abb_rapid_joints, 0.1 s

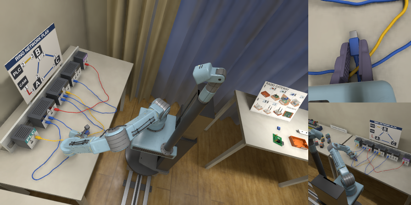R joints -64 69 -42 90 -24 82 -74, 480 199 14, -13 -80 -59, -99 16 0, 15. Torso joints 482. Base. Camera 195 689 1105, -8 -63 -77, -96 -15 22
MoveAbsJ [-63.8,68.7,-42.3,89.6,-23.6,82.4,-74.4], vmax, fine, tool0;
g_MoveTo 14.8;
Set_torso [482.2];
Set_base [0.0,0.0,0.0];

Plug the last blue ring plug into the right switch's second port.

MoveAbsJ [-63.9,68.4,-42.4,89.9,-23.8,82.3,-74.5], vmax, fine, tool0;
g_MoveTo 0.4;
Set_base [0.0,0.1,0.0];
